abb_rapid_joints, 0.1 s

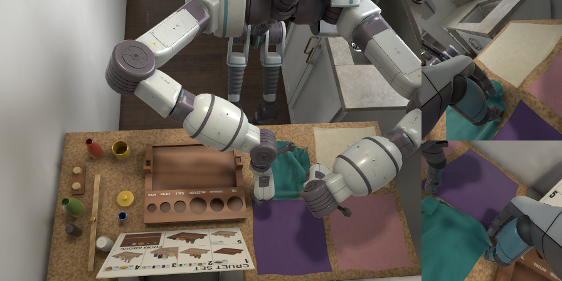R joints -41 142 58 116 75 -60 81, 661 -78 54, -26 0 -97, 96 4 -26, 26, tips 22 35 153, 30 82 154, 6 81 155. L joints 123 27 -106 87 118 -106 -141, 666 107 58, 0 -1 -100, 93 -36 1, 25, tips 21 -35 153, 30 -81 154, 6 -81 154. Torso joints 440. Base. Camera 992 -303 1214, -40 4 -91, 3 100 3
T_ROB_R: MoveAbsJ [-41.1,142.4,57.7,116.2,74.6,-59.9,80.6], vmax, fine, tool0;
T_ROB_R: g_MoveTo 26.2;
T_ROB_R: Set_thumb [21.7,34.9,152.9];
T_ROB_R: Set_index [29.7,81.7,154.4];
T_ROB_R: Set_middle [5.9,81.2,154.6];
T_ROB_L: MoveAbsJ [122.7,27.0,-105.7,87.4,118.4,-106.2,-141.4], vmax, fine, tool0;
T_ROB_L: g_MoveTo 25.3;
T_ROB_L: Set_thumb [21.4,-35.2,152.9];
T_ROB_L: Set_index [29.7,-80.9,154.1];
T_ROB_L: Set_middle [5.9,-80.9,154.4];
Set_torso [439.8];
Set_base [0.0,0.0,0.0];

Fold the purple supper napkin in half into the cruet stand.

T_ROB_R: MoveAbsJ [-39.2,141.9,58.9,116.4,77.2,-61.3,79.0], vmax, fine, tool0;
T_ROB_R: Set_thumb [21.6,35.0,152.9];
T_ROB_R: Set_index [29.8,81.7,154.5];
T_ROB_R: Set_middle [5.9,82.0,154.4];
T_ROB_L: MoveAbsJ [124.7,27.1,-105.5,87.7,120.1,-107.3,-141.1], vmax, fine, tool0;
T_ROB_L: g_MoveTo 25.4;
T_ROB_L: Set_thumb [21.4,-35.1,152.9];
T_ROB_L: Set_index [29.6,-81.0,154.1];
T_ROB_L: Set_middle [6.0,-81.0,154.4];
Set_torso [438.6];
